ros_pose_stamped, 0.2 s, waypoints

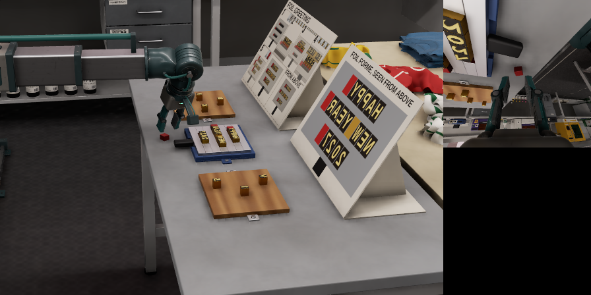R 734 41 50, -16 45 -88, -94 -34 0, 30. Base. Camera 482 -1742 808, 20 89 -42, 98 -21 2
pose: {position: {x: 0.7339, y: 0.0412, z: 0.0504}, orientation: {x: -0.792, y: 0.559, z: 0.200, w: 0.142}}
gripper: {position: 0.0302}
base: {forward: 0.0000, left: 0.0000, turn_left: 0.000}

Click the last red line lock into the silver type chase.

pose: {position: {x: 0.7339, y: 0.0388, z: 0.0448}, orientation: {x: -0.832, y: 0.491, z: 0.222, w: 0.133}}
base: {forward: 0.0000, left: 0.0001, turn_left: 0.000}
